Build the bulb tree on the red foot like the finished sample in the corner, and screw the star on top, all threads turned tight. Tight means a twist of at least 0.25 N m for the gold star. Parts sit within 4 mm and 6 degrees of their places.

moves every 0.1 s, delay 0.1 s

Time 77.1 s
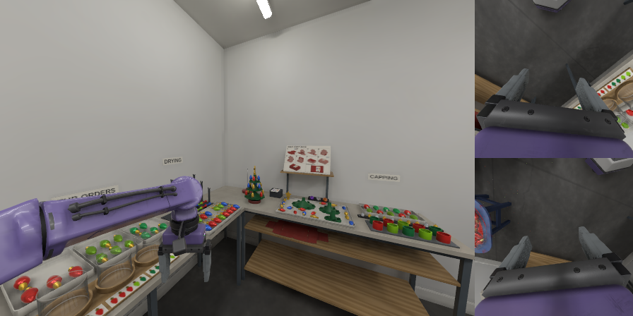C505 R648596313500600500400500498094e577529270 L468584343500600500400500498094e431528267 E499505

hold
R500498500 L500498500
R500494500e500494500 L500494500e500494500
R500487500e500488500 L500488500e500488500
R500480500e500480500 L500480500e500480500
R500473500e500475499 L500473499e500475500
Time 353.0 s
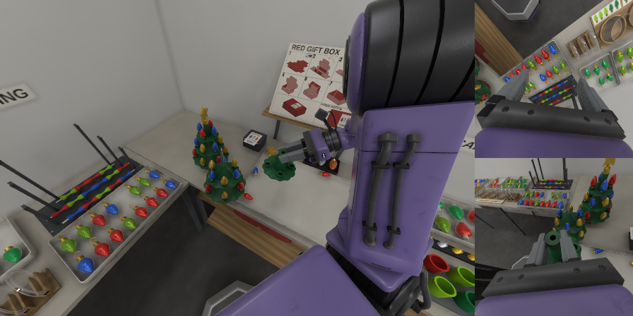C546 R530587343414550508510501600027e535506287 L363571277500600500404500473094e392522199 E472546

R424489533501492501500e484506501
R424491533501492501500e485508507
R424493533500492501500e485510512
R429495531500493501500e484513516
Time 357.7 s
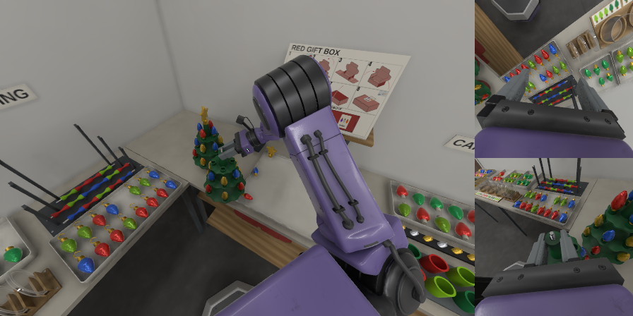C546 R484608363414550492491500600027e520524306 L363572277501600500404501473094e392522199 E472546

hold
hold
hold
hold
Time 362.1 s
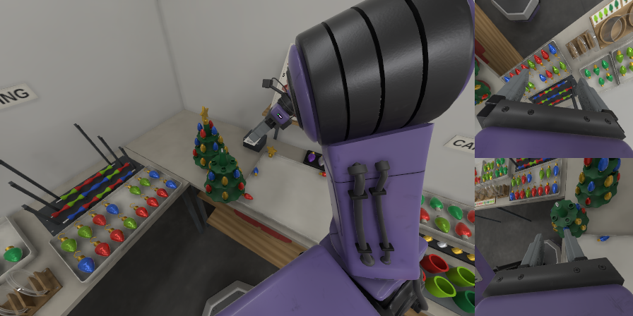C546 R514586356434575507532520593040e524509282 L363572277501600500404501473094e393522199 E472546

R496582502521517508500e511502522
R496586499517515507500e508512542
R497588496513512506500e506523558
R498589493510510505500e506535569
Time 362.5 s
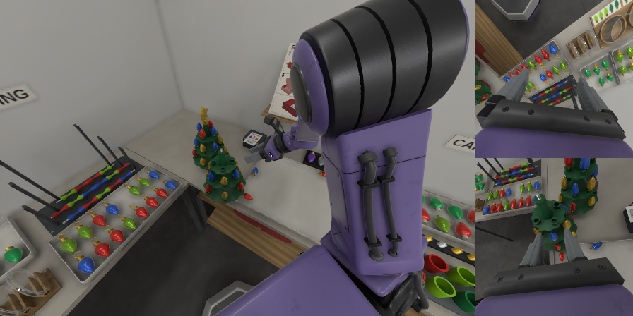C546 R512611356431565532545505589040e527511291 L363572277501600500404501473094e392522199 E472546

R499590492507507503500e506547574
R500590493505505502500e507559575
R501588494503504502500e508566570
R501581496e509568560
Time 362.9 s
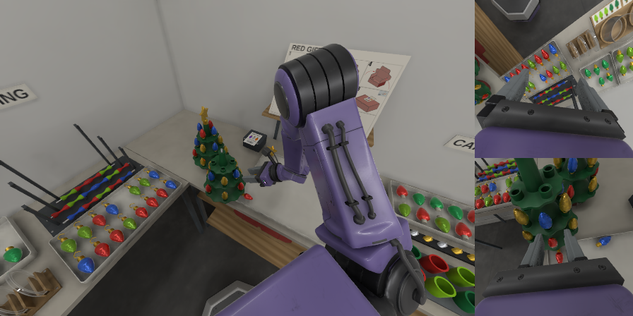C546 R511638354431560540551501586040e528526313 L363571277501600500404501473094e392522199 E472546

R501570498e515561548
R501554499501501500500e518548534
R501538499e516534523
R501523500e515520514
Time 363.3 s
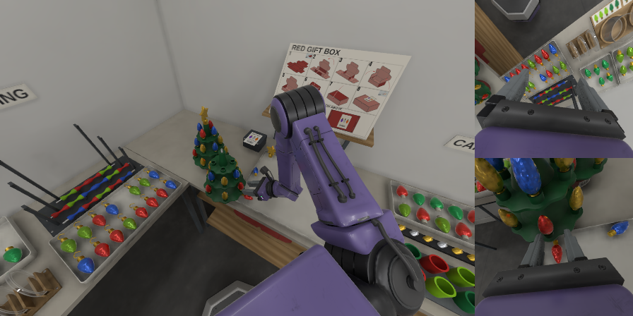C546 R511656353431559541552501586040e532540324 L363572277501600500404501473094e392522199 E472546

R500512500e511510508
Re508505504
R500502500
hold
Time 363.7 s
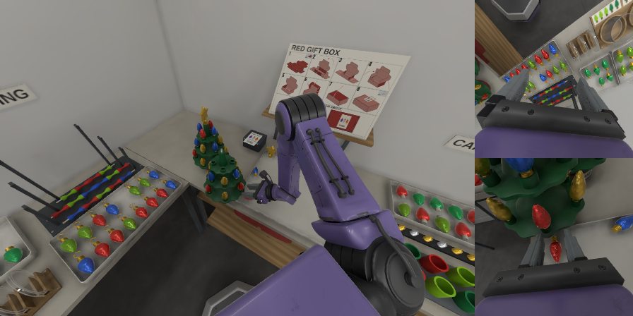C546 R511661354431559542552500585040e536545328 L363572277501600500404501473094e392522199 E472546

hold
hold
hold
R499505499500499500500
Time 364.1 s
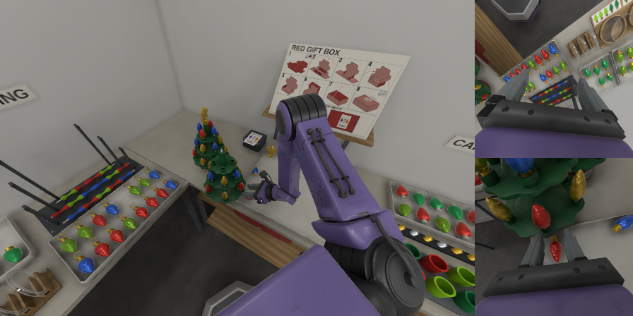C546 R511661354431559542552500585040e536545328 L363572277501600500404501473094e392522199 E472546

R498511498501498501500
R498517498e507517508
R499521499e513520510
R500521500500499500500e512518509
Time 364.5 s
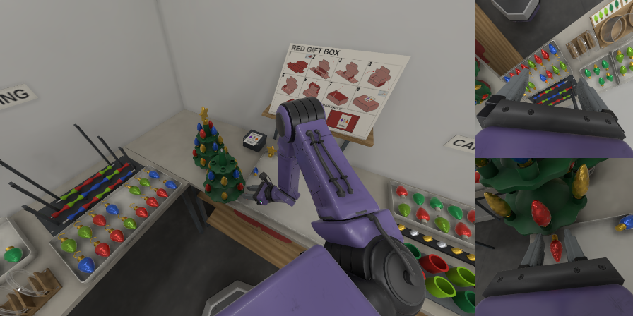C546 R511664353430558541550500586040e538549331 L363571277501600500404501473094e392522199 E472546

R499519501
R500513500
R500508499500500499495
hold
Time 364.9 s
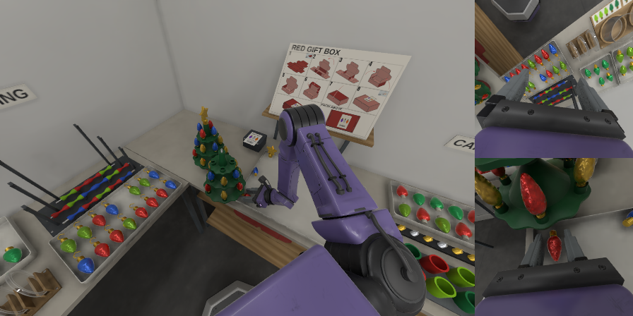C546 R511669353430558540550500587040e540553332 L363572277501600500404500473094e392522199 E472546

hold
R500501500500500500495
hold
R500500500500500500495
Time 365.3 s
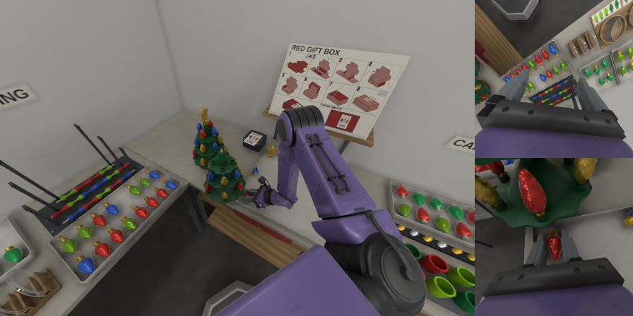C546 R511670353430559541550500587030e540554332 L363572277501600500404501473094e392522199 E472546

hold
R500500500500500500495
R501499500
R506494500
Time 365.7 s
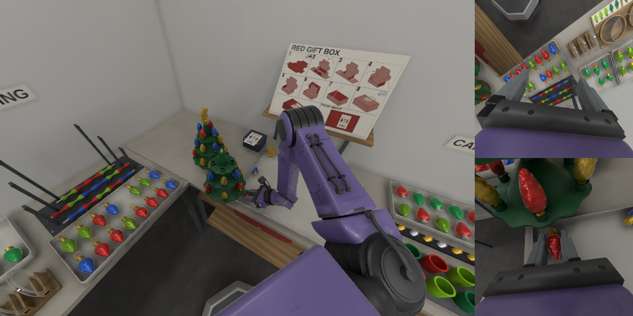C546 R511670353430559541550500587028e540554332 L363572277501600500404501473094e392522199 E472546

R514486500
R528471500
R540457499501499500500e518462489
R549445499502496501500e519455484
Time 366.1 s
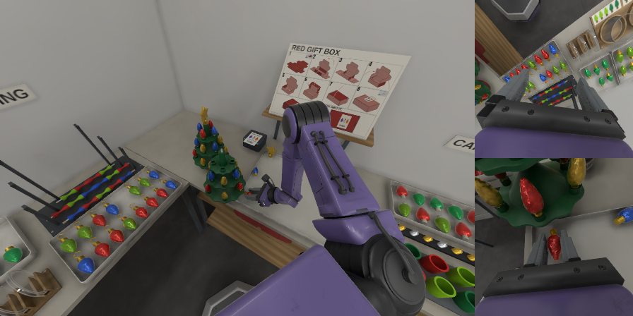C546 R517663353430559541550499587028e543548330 L363572277501600500404501473094e392522199 E472546

R551437498503493501500e518450478
R546432498507487502500e516452475
R537430497511481502500e513456474
R522435496515474503500e509466478
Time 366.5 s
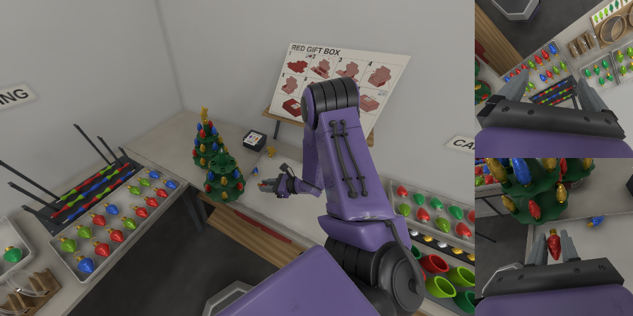C546 R530646353426557537543496590028e547536326 L363571277501600500404501473094e392522199 E472546

R508442495519469504500e506474482
R496451495522466504500e504483487
R488459495524465505500e502489491
R483466494526465505500e500493494
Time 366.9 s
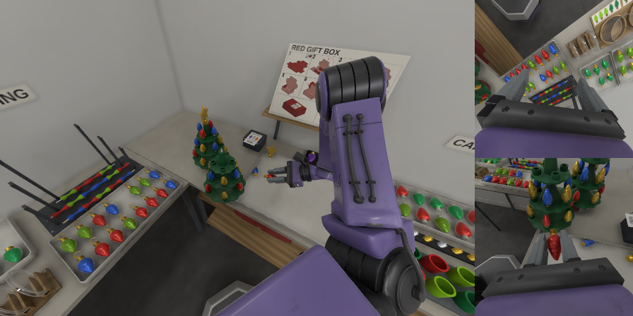C546 R533627351414547521510475596028e549526319 L363571277501600500404501473094e392522199 E472546

R480472494527466505500e498496497
R479476494528467505500e496498498
R478479494529468506500e494499499
R478482493529469506500e492500499
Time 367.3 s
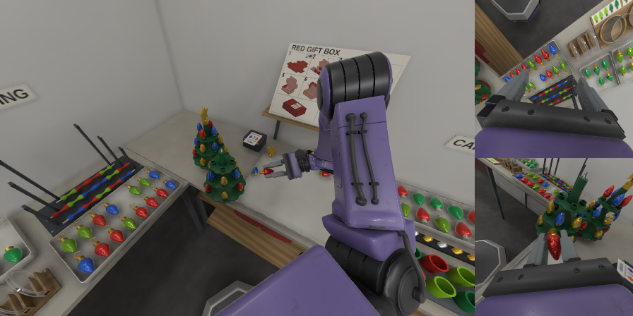C546 R527619349408539501479448583028e548525318 L363571277500600500404500473094e392522199 E472546

R479484494529470507500e490501500
R479486494530470507500
R480487495531471507500
R481488495531471507500
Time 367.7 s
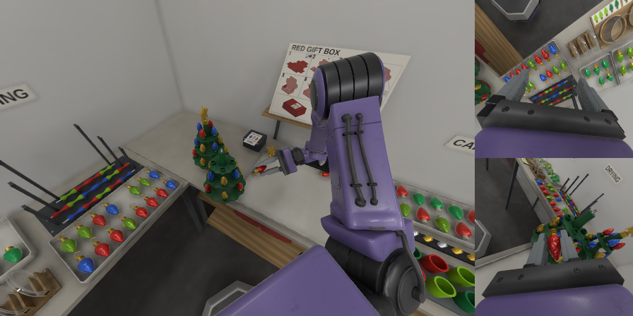C546 R520614348408535483461424553028e545525318 L363571277500600500404500473094e392522199 E472546

R482489497531472507500
R482491498532472507500e481501497
R483492499532473507500e479502496
R483493500532473507500e476502495
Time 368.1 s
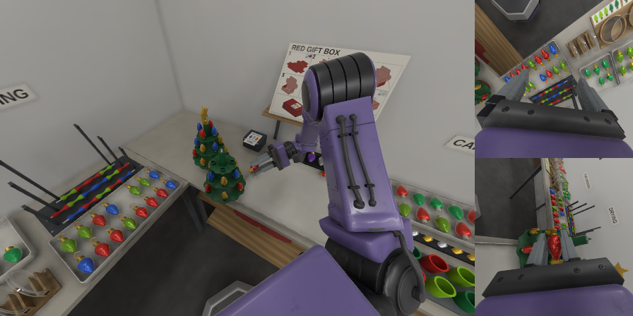C546 R515611347413537468457410512028e540525317 L363571277500600500404500473094e392522199 E472546

R484493501532473507500e477501494
R485494502532473507500e477501493
R486495503533473507500e477501492
R486495505533473507500e476502492
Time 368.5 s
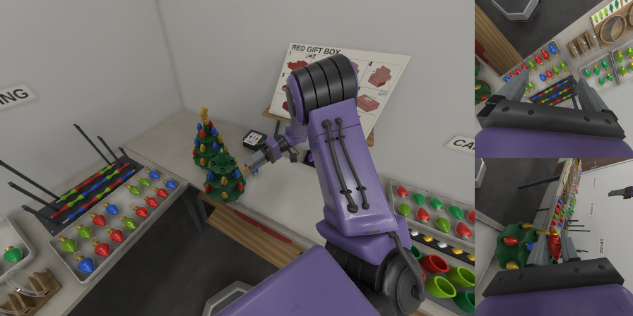C546 R511610347419543459465410475028e535525315 L363571277501600500404500473094e392522199 E472546

R486496507533473507500e475502491
R486497509533474507500e475503490
R487498510533474507500e474504489
R487498512533474506500
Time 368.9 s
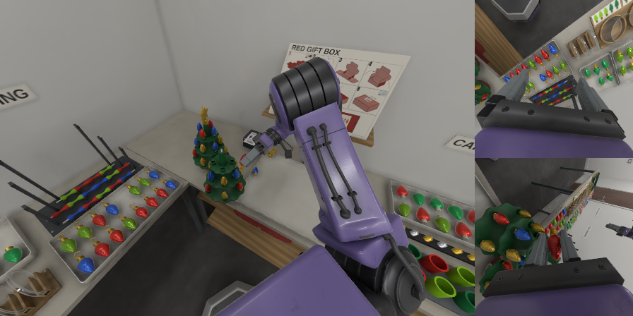C546 R506608349428553454484424438028e527526313 L363571277500600500404500473094e392522199 E472546

R487498514533474506500
R487499516534473505500
R487500517534473505500e486499489
R487501519534473504500e495494490
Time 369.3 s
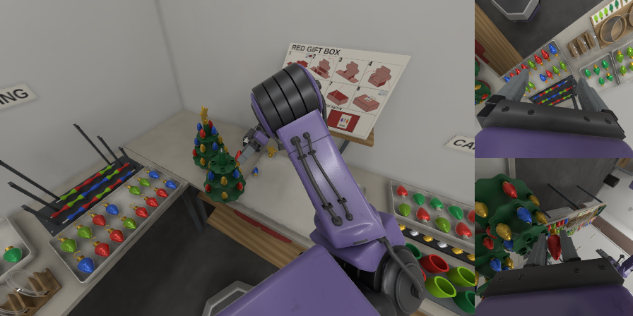C546 R502608354438565456509450414028e520527309 L363571277501600500404500473094e392522199 E472546

R488502520533474503500e502490492
R489503521531476502500e502491493
R490504520529478501500e500493493
R492506517523482501500e500496495
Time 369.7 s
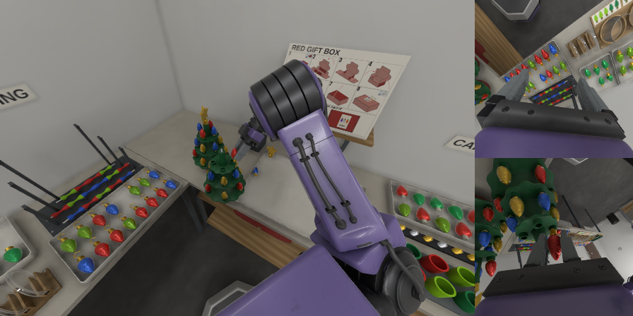C546 R498609360447577466537485409028e519525307 L363571277500600500404500473094e392522199 E472546

R493507513518487500500e498499497
R496507508511492500500
R498506504
R500504502
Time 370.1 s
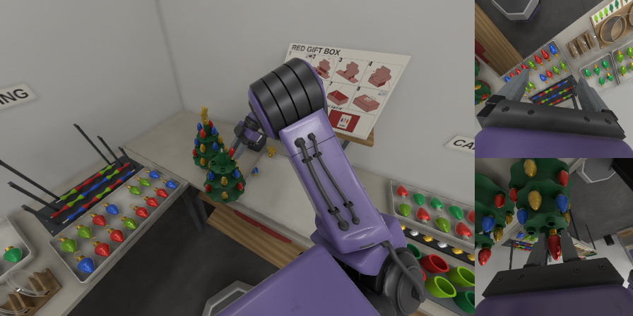C546 R497611364451582472548498412028e519525306 L363571277501600500404501473094e392522199 E472546

hold
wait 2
R500501500
R500502500
R500504500501500499500e502499501
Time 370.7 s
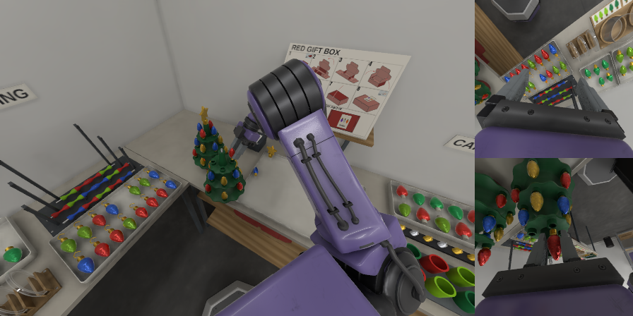C546 R497612364451582472548499412028e518525306 L363571277501600500404501473094e392522199 E472546

R500506500e503499502
R501507500e504499503
R501508500e504501504
R500508500
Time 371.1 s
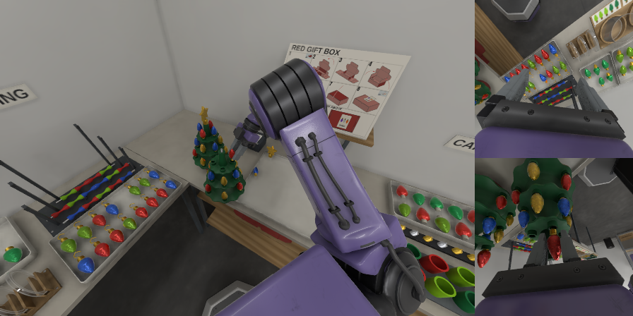C546 R497614364451583473548500412028e519525307 L363572277501600500404501473094e392522199 E472546

R500508500
R500508500
R501509500
R501509500
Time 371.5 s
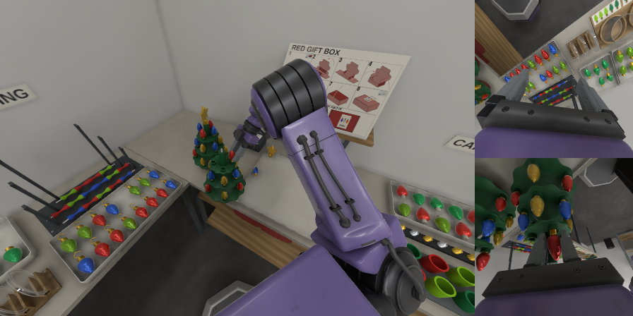C546 R497615364451583473548500412028e520526308 L363571277501600500404501473094e392522199 E472546

R501507500
hold
hold
hold
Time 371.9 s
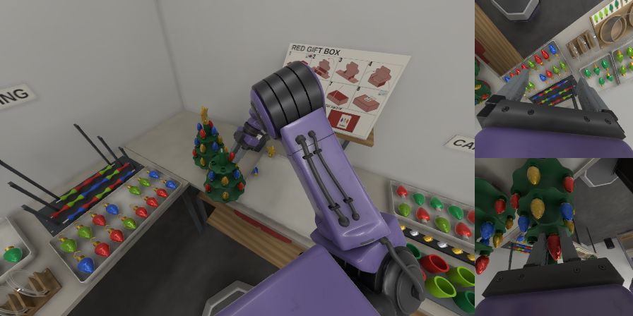C546 R497617364451583473548500412028e520526309 L363571277501600500404501473094e392522199 E472546

hold
hold
hold
hold
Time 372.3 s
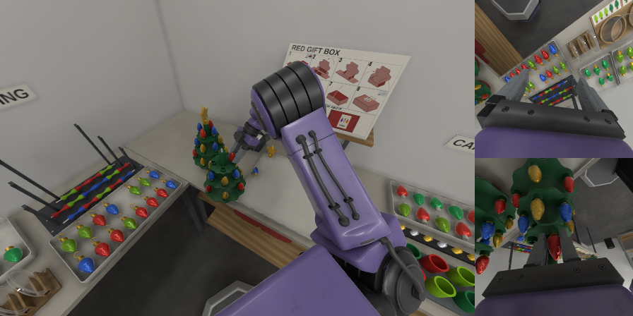C546 R497617364451583473548500412028e520526309 L363571277501600500404501473094e392522199 E472546

hold
hold
hold
hold
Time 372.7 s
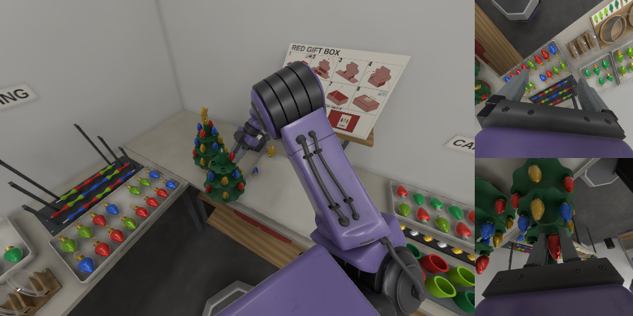C546 R497617364451583473548500412028e520526309 L363571277501600500404501473094e392522199 E472546

hold
hold
hold
hold
